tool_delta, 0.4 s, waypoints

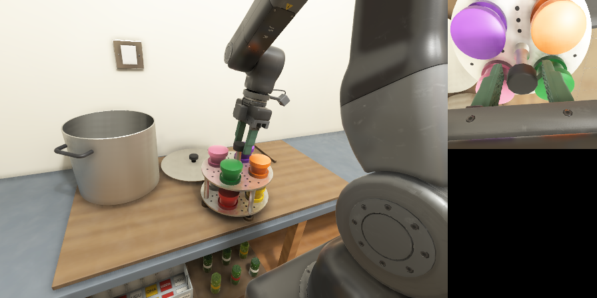R 69 257 536, -15 99 -7, 41 0 -91, 45. Base. Camera 451, 3 45 89, 100 -7 0

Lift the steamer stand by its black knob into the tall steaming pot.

R516500498499468500500
